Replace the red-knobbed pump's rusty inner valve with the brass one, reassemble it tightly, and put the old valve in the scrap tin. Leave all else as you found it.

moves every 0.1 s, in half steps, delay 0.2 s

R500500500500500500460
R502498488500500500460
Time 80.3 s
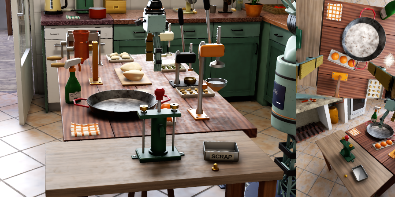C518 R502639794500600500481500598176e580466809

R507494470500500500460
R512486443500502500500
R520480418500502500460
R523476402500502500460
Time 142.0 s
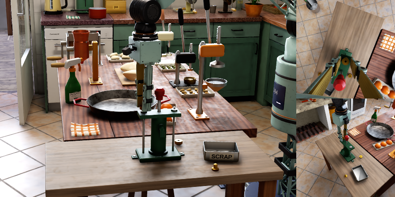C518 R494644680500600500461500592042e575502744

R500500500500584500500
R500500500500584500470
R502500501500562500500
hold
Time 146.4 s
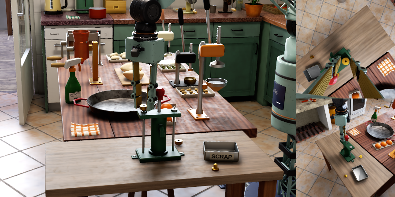C518 R494644680500600500420500560042e575502744

R500500500500584500500
R500500500500584500500
R500500500500584500500
R500500500500584500500
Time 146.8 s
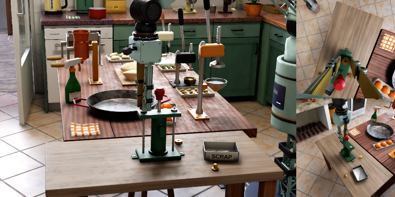C518 R494644680500600500468500595042e575502744

R500500500500584500500
R500500500500584500470
R500500500500562500500
hold
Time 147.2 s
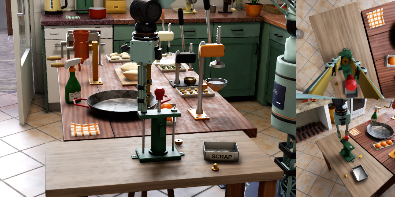C518 R494644680500600500529500596042e575502744

R500500500498480499500
R500500500498442499500
R500500500500420500500
R500500500500414500500
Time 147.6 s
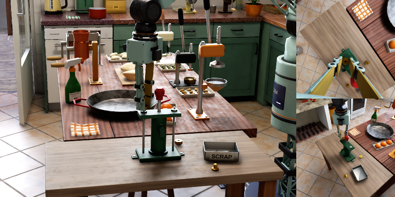C518 R494644680500600500549500587031e575502744

R500500500500414500500
R500500500500416500500
R500500500500416500500
R500500500500416500500
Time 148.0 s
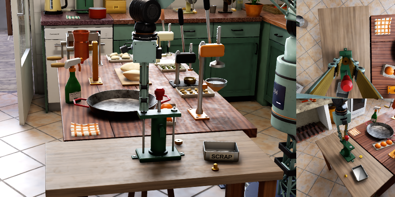C518 R494644680500600500491500600030e575502744

R500500500500416500500
R500500500500416500500
R500500500500438500500
R500500500500470500500
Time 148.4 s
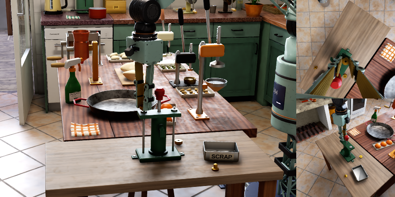C518 R494644680500600500441500581030e575502744

hold
hold
R500500500500502500511
hold
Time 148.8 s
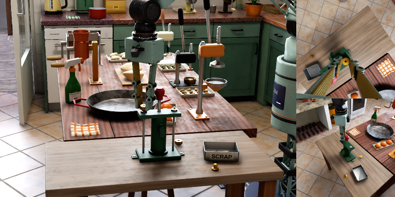C518 R494644680500600500416500554030e575502744

R500500500500510500500
R500500500500538500500
R500500500500568500500
R500500500500582500500
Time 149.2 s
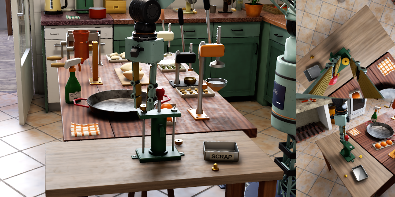C518 R494644680500600500420500560042e575502744

R500500500500584500500
R500500500500584500500
R500500500500584500500
R500500500500584500500
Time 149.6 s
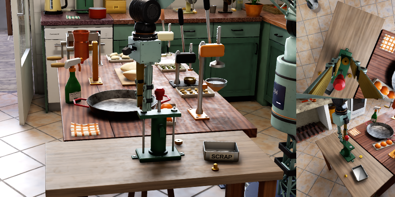C518 R494644680500600500467500594042e575502744

R500500500500584500500
R500500500500584500500
R500500500500578500470
R500500500500548500500
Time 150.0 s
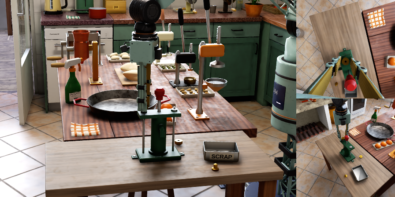C518 R494644680500600500528500596042e575502744

R500500500500510500500
R500500500500464500500
R500500500500432500500
R500498500500416500500
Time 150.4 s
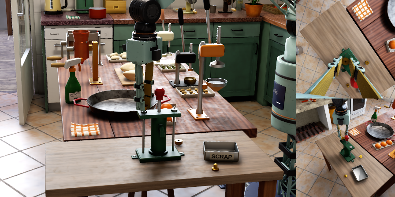C518 R494644680500600500551500586031e575502744

R500500500500414500500
R502500501500416500500
R502500501500416500500
R502500501500416500500
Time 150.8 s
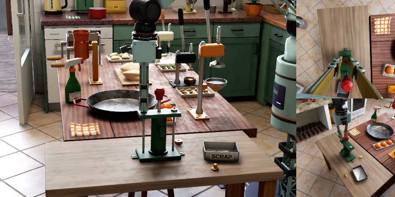C518 R494644680500600500493500600031e575502744

R500500500500416500500
R500500500500416500500
R500500500500422500511
R502500501500452500500
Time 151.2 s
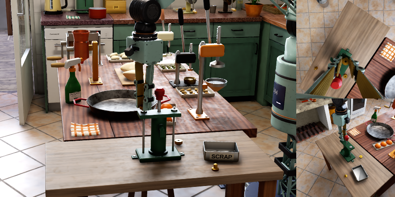C518 R494644680500600500436500577031e575502744

R502500501500490500500
R500500500500536500500
R498498499500568500500
R500500500500584500500
